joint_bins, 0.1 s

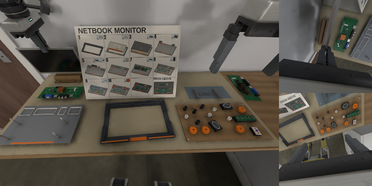R joints 137 53 -108 115 -57 97 -120, 344 -211 1112, 0 0 -100, 0 -100 0, 110. L joints 119 52 -117 65 -75 87 -76, 539 424 1045, 14 1 -99, -99 -9 -14, 4. Torso joints 382. Base. Head 4 47. Camera 120 5 1255, 68 4 -73, 7 -100 0

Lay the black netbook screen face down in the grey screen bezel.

128 128 128 128 128 128 128 255 138 140 123 148 125 129 136 0 128 128 128 128 128 128
